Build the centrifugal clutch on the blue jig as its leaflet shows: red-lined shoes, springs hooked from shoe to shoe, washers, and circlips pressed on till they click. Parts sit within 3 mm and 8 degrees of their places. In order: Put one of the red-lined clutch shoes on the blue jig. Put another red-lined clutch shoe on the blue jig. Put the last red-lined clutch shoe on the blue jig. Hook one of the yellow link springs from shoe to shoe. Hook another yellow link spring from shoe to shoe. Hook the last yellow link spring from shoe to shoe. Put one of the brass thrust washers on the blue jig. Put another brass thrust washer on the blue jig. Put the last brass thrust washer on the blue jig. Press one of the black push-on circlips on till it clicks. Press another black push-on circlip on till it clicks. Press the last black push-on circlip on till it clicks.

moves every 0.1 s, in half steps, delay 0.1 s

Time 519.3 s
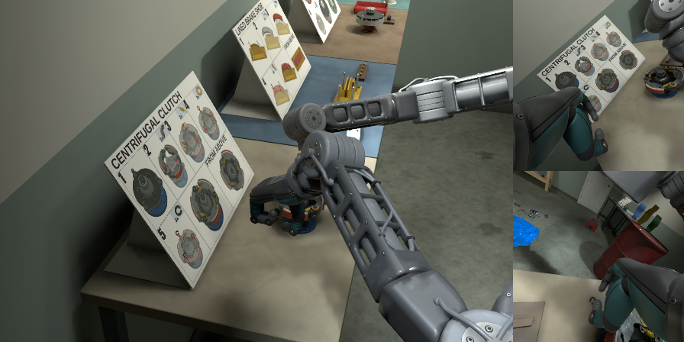C533 R544694508500600500570500428009t518530606i518564608m506543574r490540566e602651565 L508657451500600500580500440007t517469607i518437608m506457574r490460566e559626353

R502522499499500498500e501506497
R499518498
R500512500
R500508500
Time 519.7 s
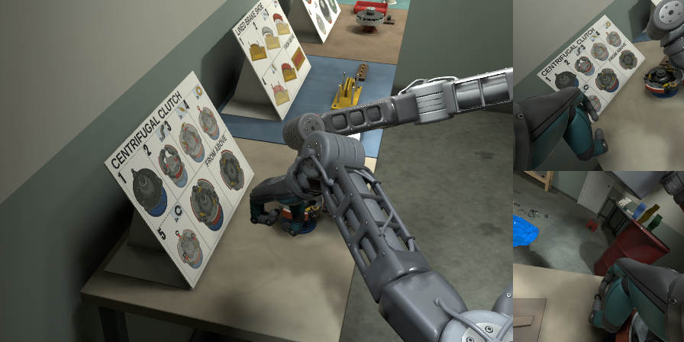C533 R545699508501600500570499428009t518530606i518564608m506543574r490540566e602652564 L508657451500600500580500440007t517469607i518437608m506457574r490460566e559627353

hold
R500502500
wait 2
R500502500
hold
Rt500499500
R500504500i500500501
hold
Rt499499500
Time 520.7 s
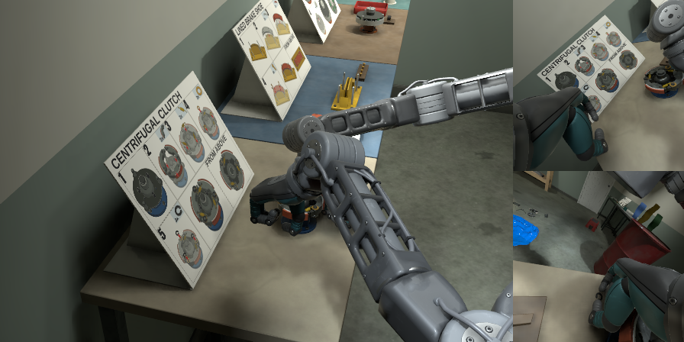C533 R545700508501600500570499428009t517529606i518564607m506543574r490540566e602652564 L508657451500600500580500440007t517469607i518437608m506457574r490460566e559627353

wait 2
Rt500504501i500496501
R500502500
Ri500495500
Rt500503500i500495500
R501502502i500495500
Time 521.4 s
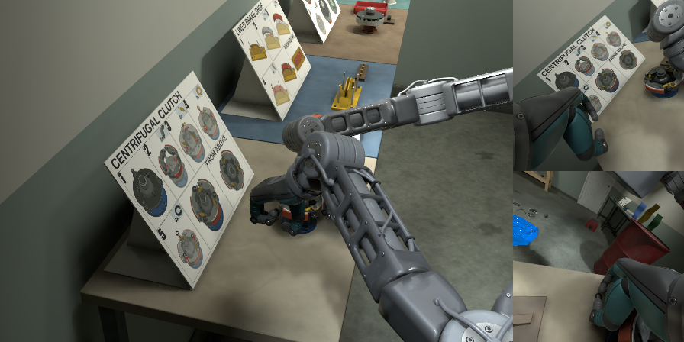C533 R545700508501600500570499428004t517532607i518560608m506543574r490540566e602652564 L508657451500600500580500440007t517469607i518437608m506457574r490460566e559627353

Rt500498500i500495500
Rt500500499i500498499
Rt501503498i501498498m500500497r500500497
hold
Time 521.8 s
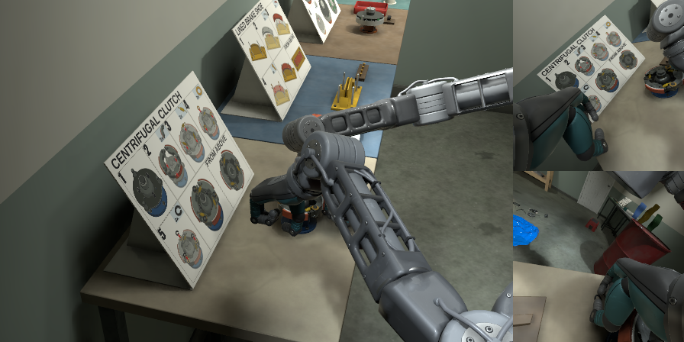C533 R545700508501600500570499428004t517532607i518557608m506543574r490540566e602652564 L508657451500600500580500440007t517469607i518437608m506457574r490460566e559627353

Rt501505498i501496499m500500497r500500497
Rm500500497r500500497
Ri500495498m500500497
Rt500504498m500500497r500500497
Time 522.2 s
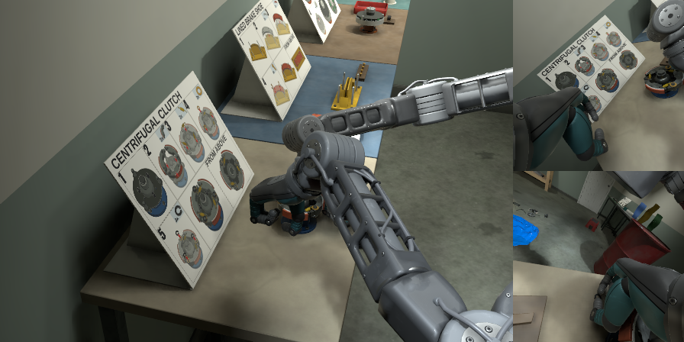C533 R545700508501600500570499428003t518533607i519558608m506543570r490540562e602652564 L508657451500600500580500440007t517469607i518437608m506457574r490460566e559626353

R500496500
R499490498m500500497r500501498
R501474497
R506458500t501503498i501496498m500501498r500501499
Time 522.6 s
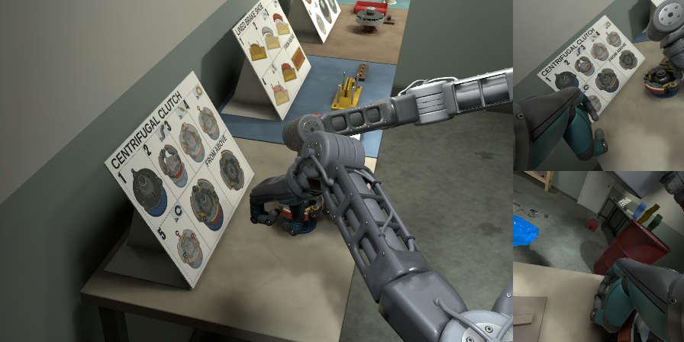C533 R545699508501600500570500428003t517533607i518558608m507543567r490541559e602652564 L508657451500600500580500440007t517469607i518437608m506457574r490460566e559627353

R513438501t501502499i501497499m500501500 L501500502
R527424502m500500501r500500501e506470532
R520420496500512500500m500500502e504458537
R496428491500534500500r500500502e500464526
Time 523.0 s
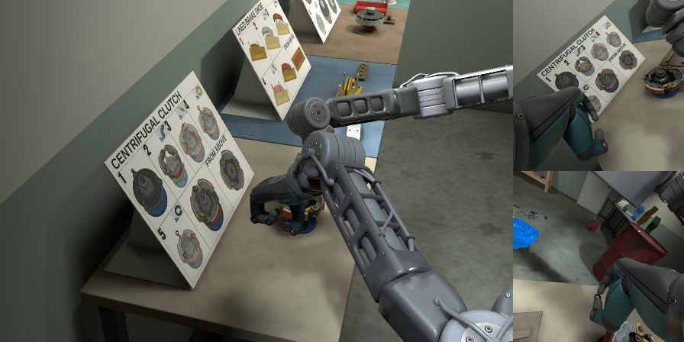C533 R548687508500600500570500428003t518533607i519558608m507544566r490542558e603648568 L508657452500600500580500440007t517469607i518437608m506457574r490460566e559627353

R460448482500554500500e494480507
R431474474500568500500m500500501e488492492
R420492472500570500500e486504482
R423498475498566501500e490510480
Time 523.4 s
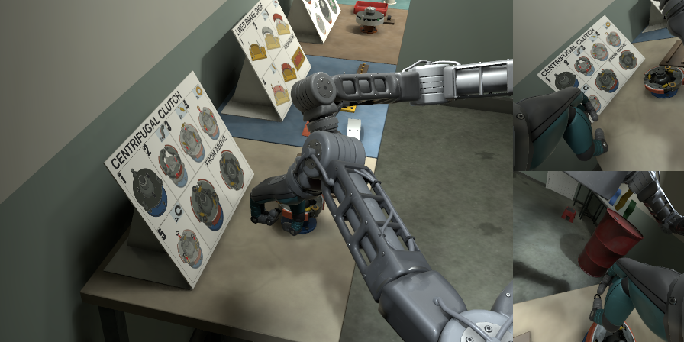C533 R541676504500600501541501409003t518533607i519558608m507544567r490542560e602643571 L508657452500600500580500440007t517469607i518437608m506457574r490460566e559627353

R436502481498554501500t500503498i500497498
R454502486500540500500i500496498
R471502492501524502500t500504498i501495498m500500499r500500499
Rm500500498
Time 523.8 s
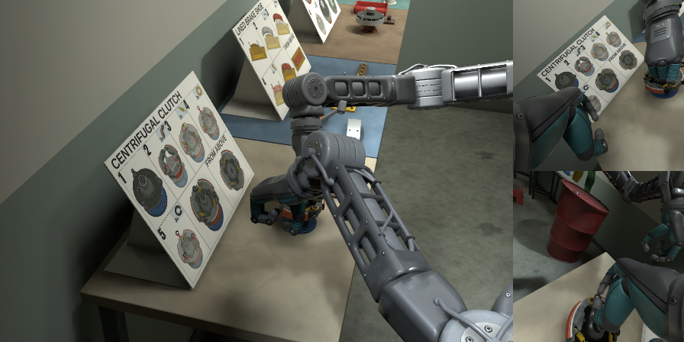C533 R528676500501600500504500400003t518533607i518558608m507544568r490542560e600644567 L508657452500600500580500440007t517469607i518437608m506457574r490460566e559627353

Rt500503498i501496498m500500499
Rt500503499
Rm500500501r500500501
R502504499
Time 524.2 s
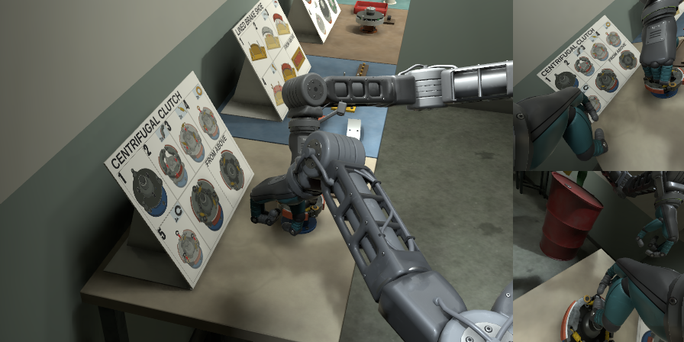C533 R526676500500600500499500400003t518533607i519558609m507544566r490542559e599644567 L508657452500600500580500440007t517469607i518437608m506457574r490460566e559627353

R506512498
R507518497
R509520496
R507520497
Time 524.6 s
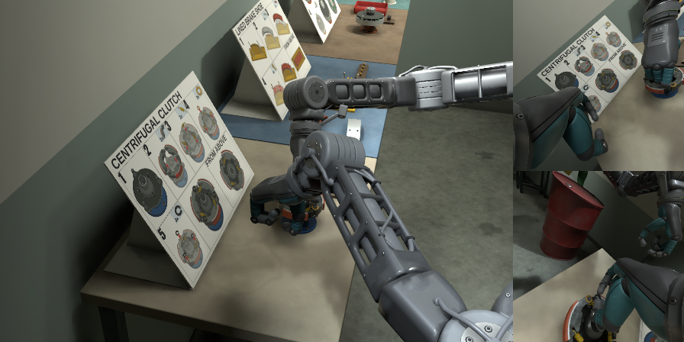C533 R527678499500600500499500400003t517533607i519557608m507544567r490542560e600645567 L508657452500600500580500440007t517469607i518437608m506457574r490460566e559627353

R507518497
R506514498
hold
hold
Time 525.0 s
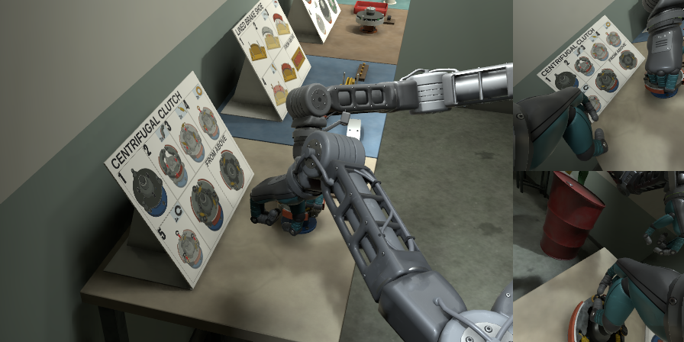C533 R529682499500600500499500400003t517533607i519557608m507544567r490542560e602647567 L508657452500600500580500440007t517469607i518437608m506457574r490460566e559627353

hold
R501502502
hold
R500504500
R500504500
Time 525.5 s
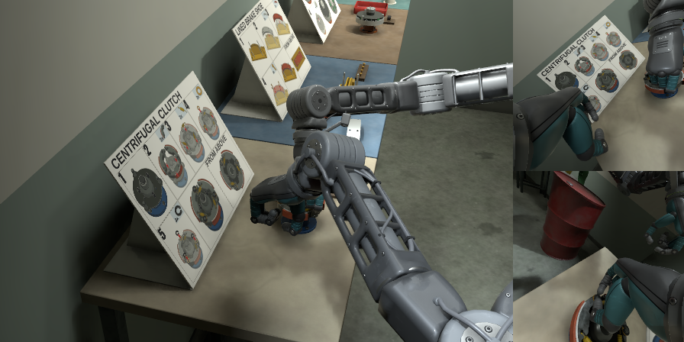C533 R529682499500600500499500400003t517533607i519557608m507544567r490542560e602647567 L508657452500600500580500440007t517469607i518437608m506457574r490460566e559627353

R500504500499502498500
hold
R500500500500500500500
hold
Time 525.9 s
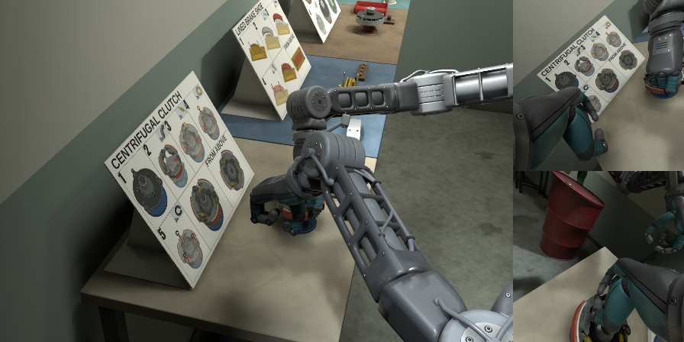C533 R529683499500600500499500400003t517533607i519557608m507544567r490542560e602648567 L508657452500600500580500440007t517469607i518437608m506457574r490460566e559627353

R500502500
R500506500
R500510500
R500512500
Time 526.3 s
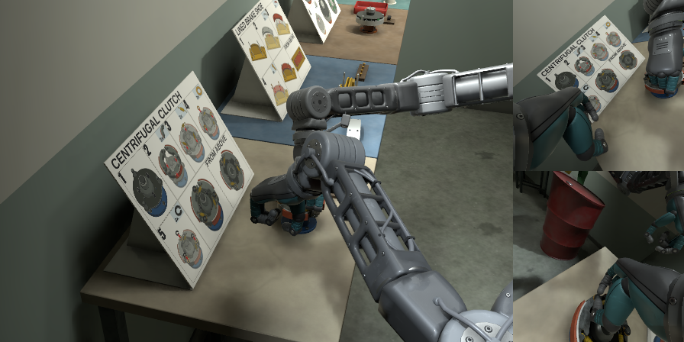C533 R529683499500600500499500400003t517533607i519557608m507544567r490542560e602648567 L508657452500600500580500440007t517469607i518437608m506457574r490460566e559627353

R500512500
hold
R500512500t501504499i500495498r500500499
Rm500500499
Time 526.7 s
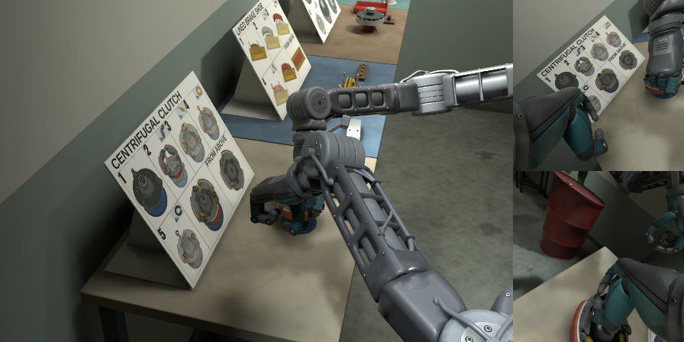C533 R529683499500600500499500400003t518533607i519558608m507544567r490542560e602648567 L508657452500600500580500440007t517469607i518437608m506457574r490460566e559627353

Rm500500498r500500498
Rr500501498
hold
R500500500
hold
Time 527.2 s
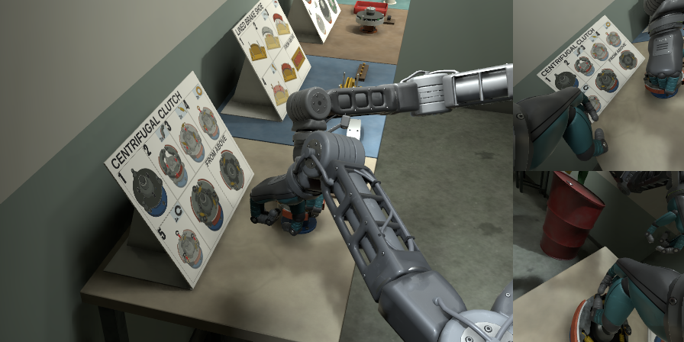C533 R529683499500600500499500400003t518533606i518558608m507544565r490542558e602648567 L508657452500600500580500440007t517469607i518437608m506457574r490460566e559627353

R500502500t501503499i501496498
R500504500t500501499i500499499
Rt500499500i500501500
Rt500496500i499504500
Rt500494500i499506500
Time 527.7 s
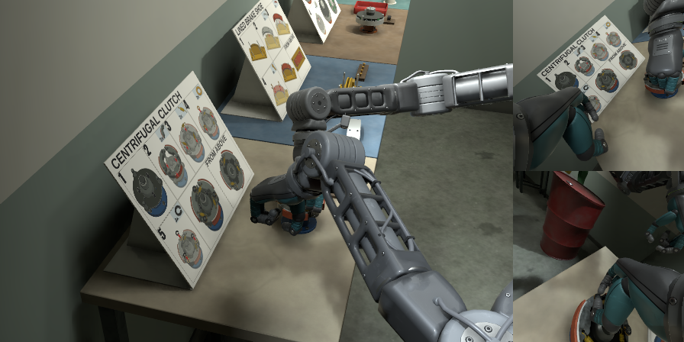C533 R529683499500600500499500400003t518533606i518558608m507544565r490543558e602648567 L508657452500600500580500440007t517469607i518437608m506457574r490460566e559627353

Rt500493501i499507500m500499504r500499504
R501500502t500493502m500500506r500498506
Rt500494501i500502500m500500506r500498506
R502498504t499496501m500500505r500499504
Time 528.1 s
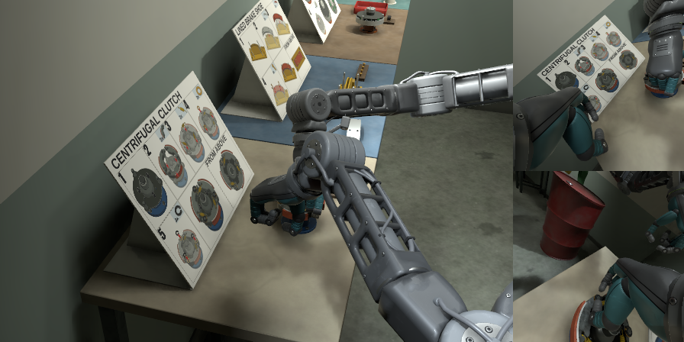C533 R529684498500600500499500400011t518528606i517565608m507543569r490541561e602648567 L508657451500600500580500440007t517469607i518437608m506457574r490460566e559627353

R500488500
R500472500t500504500i500499500m500500502r500500502 L500500500
R500450500t500503499i500498499r500500501
R500442506t501504500i500499500
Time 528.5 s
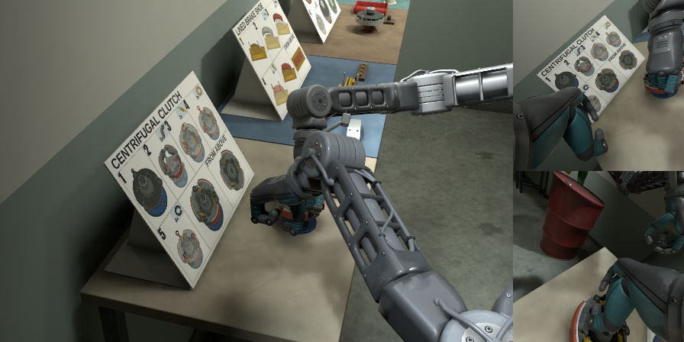C533 R529681499500600500499500400014t517525607i518565608m507543574r490540565e602647567 L508657452500600500580500440007t517469607i518437608m506457574r490460566e559627353

R500458528500504500500t500501499i500498499
R502482553500506500500t500502500i500500501
R505506582499510498500t500501499i500498499
R505518602499512498500t500500501i500501500
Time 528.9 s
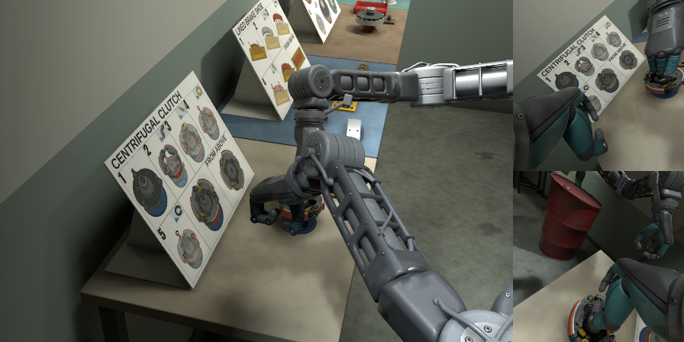C533 R529673504500600500497500400010t517529606i518564607m507543574r490540566e603644571 L508657452500600500580500440007t517469607i518437608m506457574r490460566e558627353

R505524614500514500500t500500501e548498550
R504522617500514500500
R505524619502514499500
R505524619502514499500t500500499
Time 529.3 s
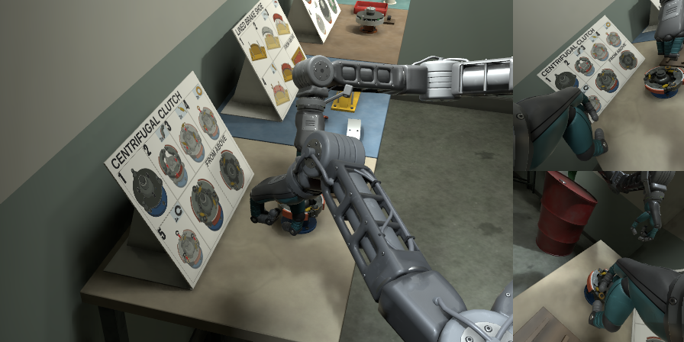C533 R530677527500600500487500401010t517529607i518564607m507543574r490540566e612644580 L508657452500600500580500440007t517469607i518437608m506457574r490460566e559626353

R505524619500514500500
R505522614500514500500
R505524602500514500500
R503528581502510499500
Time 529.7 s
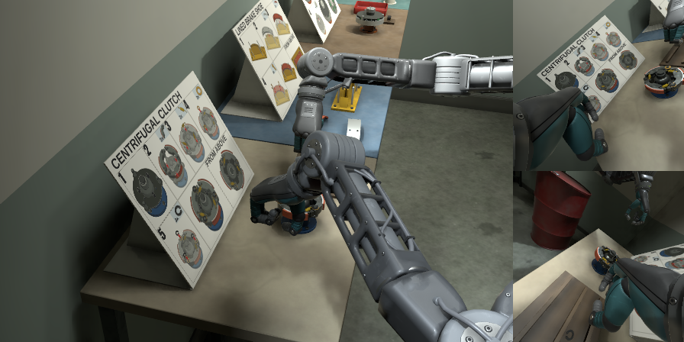C533 R531682551500600500477500403010t517529606i518565607m507543574r490540566e620644586 L508657452500600500580500440007t517469607i518437608m506457574r490460566e559626353

R501538549502506499500e511500506
R499542524
R499530509
R500512500
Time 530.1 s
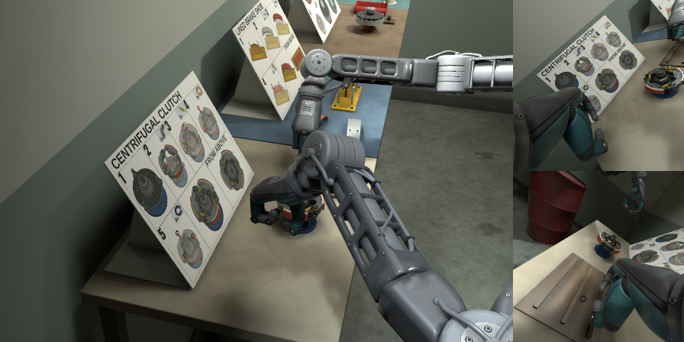C533 R532689563501600500472500404010t517529606i518565607m507543574r490540566e623644588 L508657452500600500580500440007t517469607i518437608m506457574r490460566e559627353

hold
hold
R509510494
R519522488499500503500
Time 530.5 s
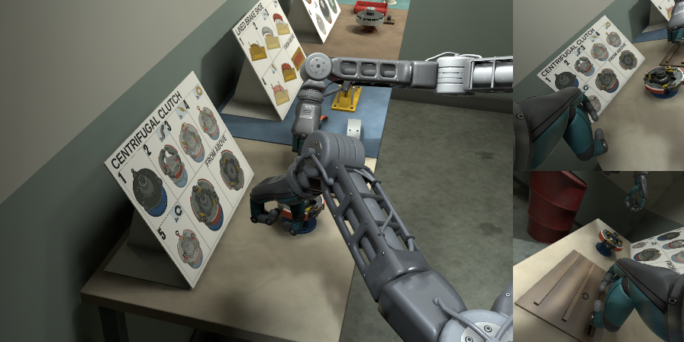C533 R532690563501600500472501404010t517529606i518565607m507543574r490540566e623645588 L508657452500600500580500440007t517469607i518437608m506457574r490460566e558627353

R521528487
R515526490
R507520495
R501516497
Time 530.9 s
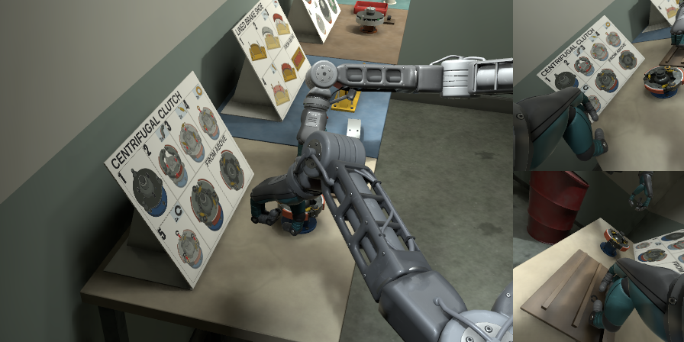C533 R535695561500600500472500404010t517529606i518565607m507543574r490540566e627647588 L508657452500600500580500440007t517469607i518437608m506457574r490460566e558627353

R500514500
R500512500
hold
hold
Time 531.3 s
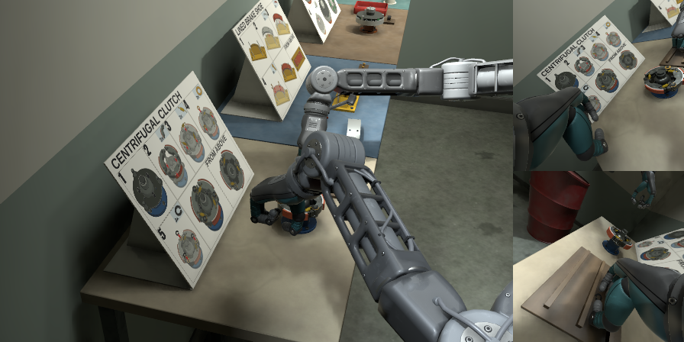C533 R535698561500600500472500404010t517529606i518564607m507543574r490540566e627648588 L508657452500600500580500440007t517469607i518437608m506457574r490460566e558627353

Rt500504501i500496501
hold
Rt500504500
R502504499t500503500i500495500
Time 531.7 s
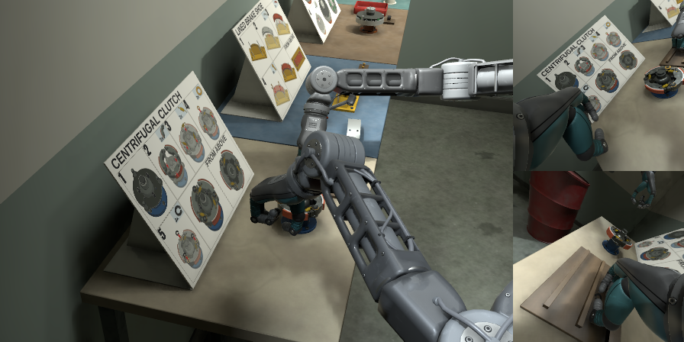C533 R535698561500600500472500404005t517533607i518561608m507543574r490540566e627648588 L508657452500600500580500440007t517469607i518437608m506457574r490460566e558627353

hold
Rt500502500i500495500
Rt500499499i500499499
R501504502t501502498i501497498m500500498r500500498
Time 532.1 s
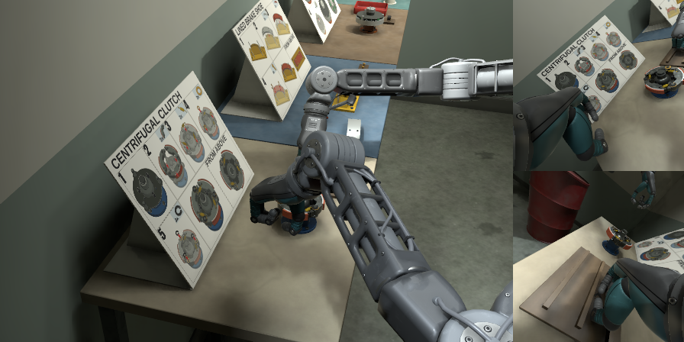C533 R535698560499600500472500404002t517534607i518559608m507543574r490540566e627648588 L508657452500600500580500440007t517469607i518437608m506457574r490460566e558627353

Rm500500497r500500497
R501502502t501503498i501496499m500500497
Rm500500497r500500497
Ri500496499m500500497r500500497
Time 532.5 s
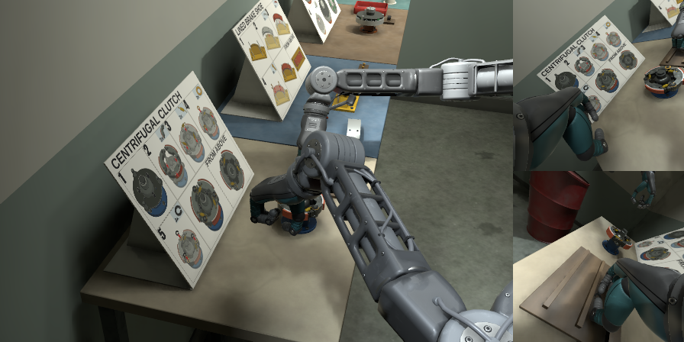C533 R535698561500600500472500404003t518534606i519559607m507544571r490540563e627648588 L508657452500600500580500440007t517469607i518437608m506457574r490460566e558627353

R503502501t500503499m500500497
R500500500m500500497r500501497
R500494500
R502484499m500500497r500501498
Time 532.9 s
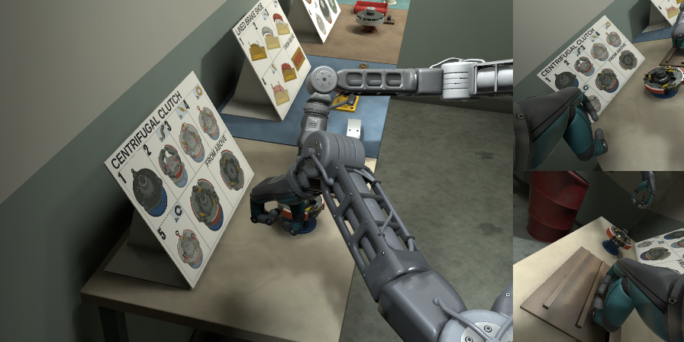C533 R535698561500600500472500404003t518533606i518558608m507544567r490541559e627648588 L508657452500600500580500440007t517469607i518437608m506457574r490460566e558627353

R501472497500504500500
R497464493500508500500t500502499i501498499m500501499r500501499
R491464473500520500500m500500501r500500501
R487468451500536500500m500500502 L500500500
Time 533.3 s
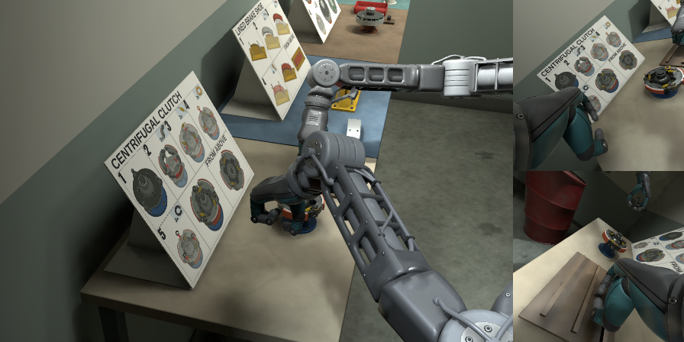C533 R535692560500600500469500405003t518533606i519558608m507544565r490542558e628647589 L508657452500600500580500440007t517469607i518437608m506457574r490460566e558627353

R483468431500550500500i500498499m500500502r500499502
R480464419500560500500m500500502
R478460414497564499500
R475458413498566501500
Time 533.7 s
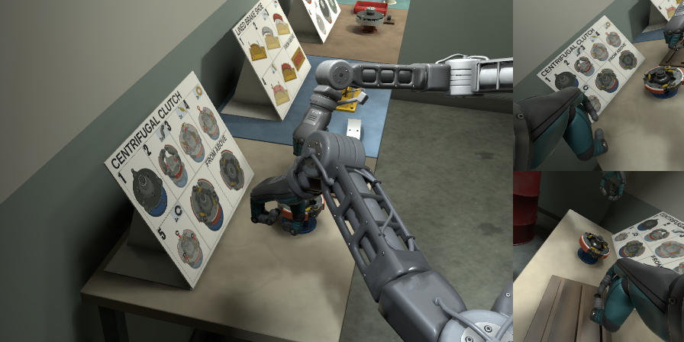C533 R531685545500600501436501423003t518533606i519558608m507544567r490541560e630647590 L508657452500600500580500440007t517469607i518437608m506457574r490460566e558627353

R476458415498566501500t500503499i500496499
R478462418500562500500i500496498m500500499r500501500
R480472428500554500500t500504499i501495498r500501499
R483488442500546500500t500505498m500501498r500501498
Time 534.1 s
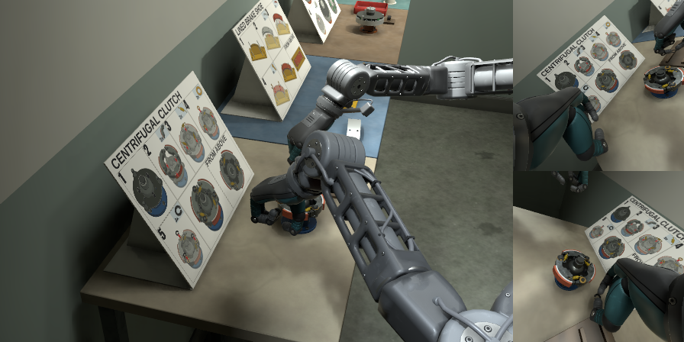C533 R526677528500600500409500458003t517533607i518558608m507544567r490542560e624647587 L508657452500600500580500440007t517469607i518437608m506457574r490460566e558627353

R490510465498530501500m500501498
R497528482500514500500
R500524496t501504498i501497498
Rt501503498m500499501r500500501
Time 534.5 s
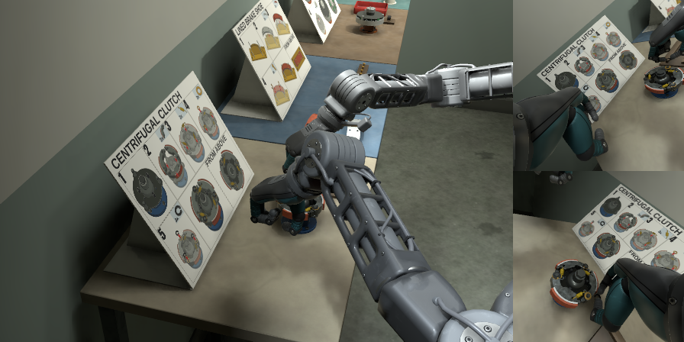C533 R525679521500600500403500475003t517533607i519558608m507545565r490542558e619650582 L508657452500600500580500440007t517469607i518437608m506457574r490460566e558627353

Ri500497498m500499502r500499502
hold
R500502500
R500510489
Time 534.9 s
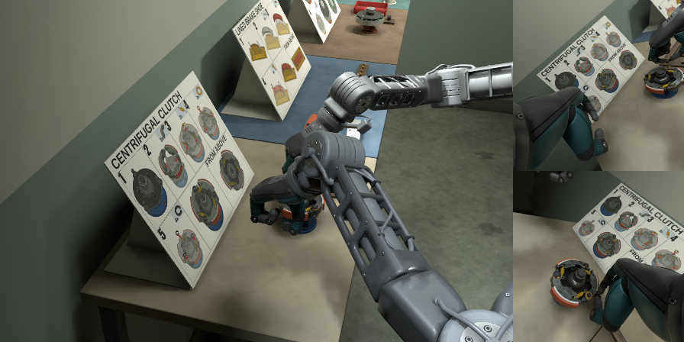C533 R524679521500600500403500475003t518533607i518558608m507544567r490541560e619650582 L508657452500600500580500440007t517469607i518437608m506457574r490460566e558627353

R499516481
R499518481
R500514489
hold
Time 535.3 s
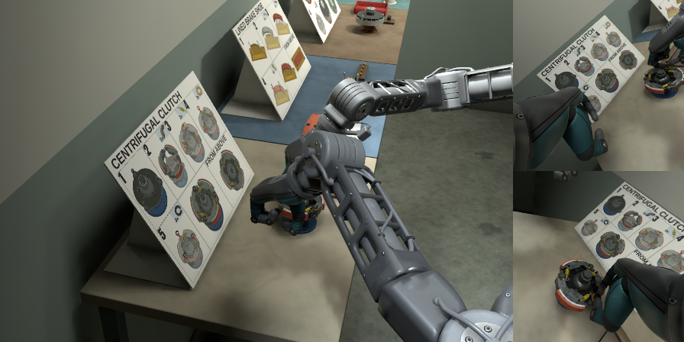C533 R524682518500600500403500475002t518534606i518557608m507544567r490541560e618652580 L508657452500600500580500440007t517469607i518437608m506457574r490460566e558627353

R500502500i500499500m500500501r500500501
Ri500499500
Rt499503501i500497501m499500507r500499506
Rt499503501i500496501
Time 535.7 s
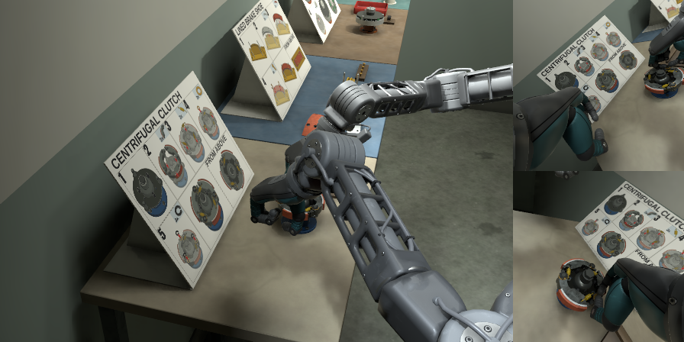C533 R524683518500600500403500475000t518536605i519555607m507544568r490541561e618652580 L508657452500600500580500440007t517469607i518437608m506457574r490460566e558627353

Rt500499501i500501501
Rt500502498i500499498m500500501r500500501
R500500500t501503497i501498497m500500497r500500497
Rt501505498i501496498
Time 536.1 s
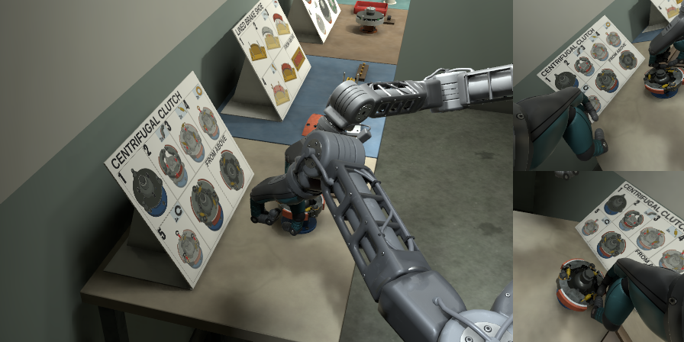C533 R524683518500600500403500475000t518536606i519555607m506543573r490540566e618652580 L508657452500600500580500440007t517469607i518437608m506457574r490460566e558627353

Rm500500497r500500497
Rt500504499m500500497r500500497
R500498504t500503499i500497499r500500498
R499492524t500501499i500499499m500500501r500500501
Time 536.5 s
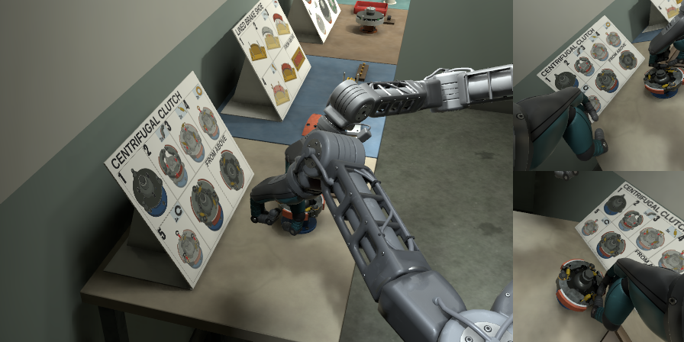C533 R524683518500600500403500475000t518537606i519554608m506543569r490540561e618652580 L508657452500600500580500440007t517469607i518437608m506457574r490460566e558627353

R498486548t500498500i500501500
R497478572t500491501i499512501r500500503
R494472582m500500502r500500503 L501500502
R493474574i499508500m500500502
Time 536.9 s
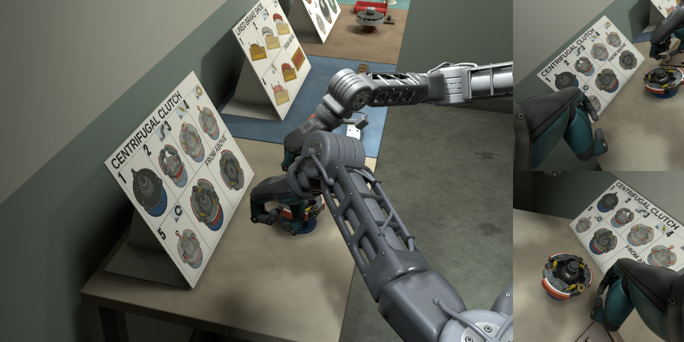C533 R524679529500600500403500475003t518533606i519559608m506543571r490540564e621650584 L508657452500600500580500440007t517469607i518437608m506457574r490460566e558627353

R496482553m500500503
R498492527i499501500r500500501
hold
R500500500
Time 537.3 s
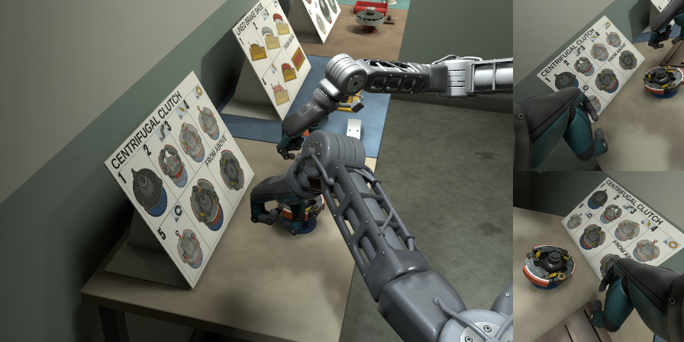C533 R523676539500600500403500475009t518530606i518564608m506543574r490540566e624647587 L508657452500600500580500440007t517469607i518437608m506457574r490460566e558627353

hold
R503498501
R513490510500504500500
R524480523500510500500
R541468537500514500500
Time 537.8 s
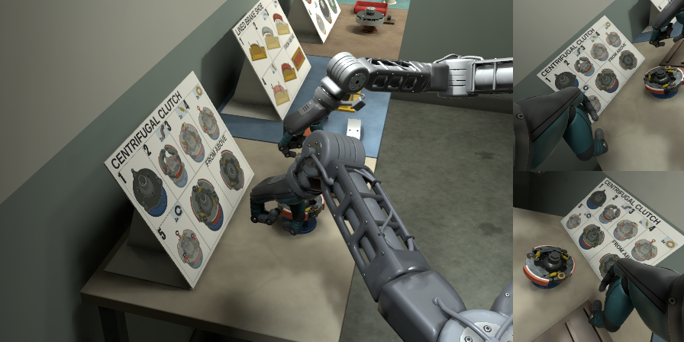C533 R524675540500600500403500477009t518530606i518565608m506543574r490540566e625646588 L508657452500600500580500440007t517469607i518437608m506457574r490460566e558627353

R551460546500518500500
R559454554499522498500
R561452555499522498500
R557454550500520500500
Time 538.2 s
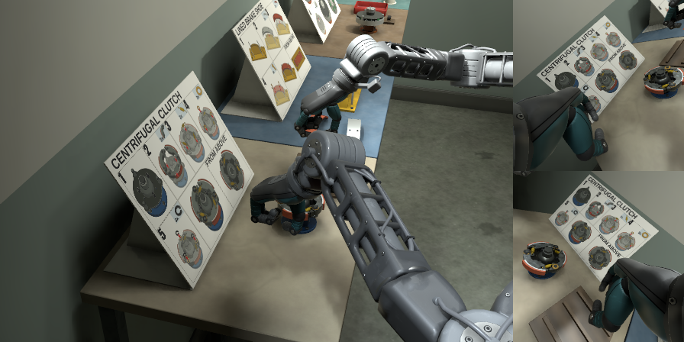C533 R535666550500600500400500491009t518530606i518565608m506543574r490540566e635642594 L508657452500600500580500440007t517469607i518437608m506457574r490460566e558627353

R550458544500518500500e551466525
R538468534499514498500e538466519
R527476524499510498500e526480511
R513488512e515494505
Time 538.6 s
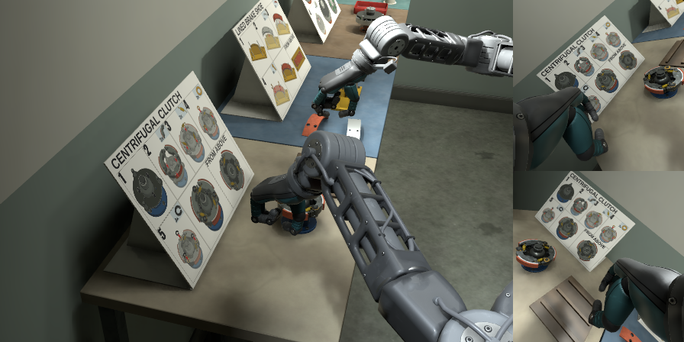C533 R545658558500600500400500502009t518530606i518565608m506543574r490540566e646636600 L508657452500600500580500440007t517469607i518437608m506457574r490460566e558627353

R506498504500502500500e505494502
R500500500e500498500
hold
hold
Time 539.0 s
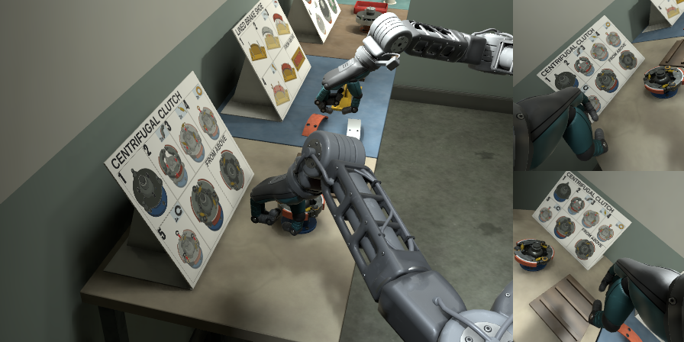C533 R546657559500600500400500504009t518530606i518565608m506543574r490540566e648634600 L508657452500600500580500440007t517469607i518437608m506457574r490460566e558627353

hold
Rt512506502i499507504m500500505r500500501
Rt534521500i498530511m499510532r500499516
Rt545539490i504563500m497553551r497525547
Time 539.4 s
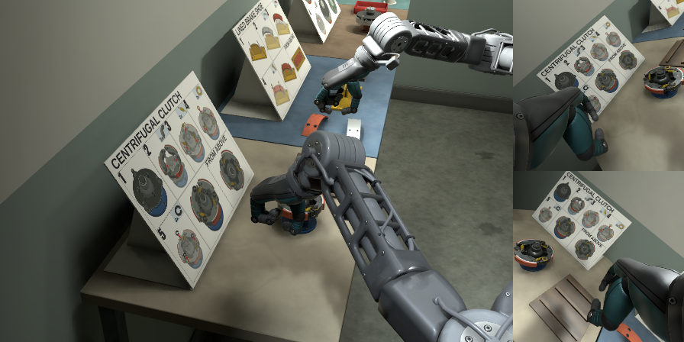C533 R546657559500600500400500504009t525532608i517569611m506543577r490540567e647635600 L508657452500600500580500440007t517469607i518437608m506457574r490460566e558626353

Rt535552476i506562489m498597530r494577547
Rt509554467i510544480m499597494r493598517
Rt490539473i507518486r496575487
Rt493518485i504504496m501512492
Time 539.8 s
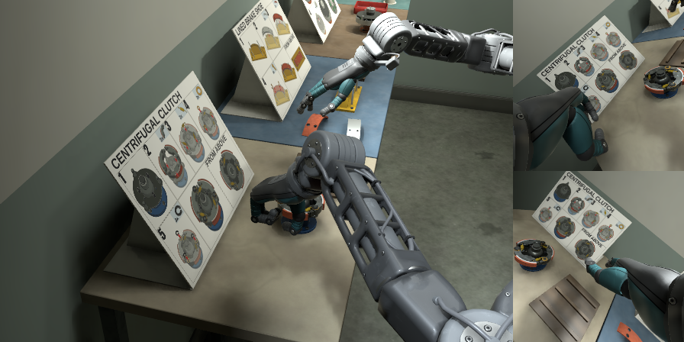C533 R546657559500600500400500504033t568592581i524638602m504642612r483624614e647635600 L508657452500600500580500440007t517469607i518437608m506457574r490460566e558626353

Rt494502500i498489510m500492506r500510491
Rt497486510i491461526m500452521r501481512
Rt488472515i491428526m500412499r503433515
Rt477460509i495421512m502412466r506405483
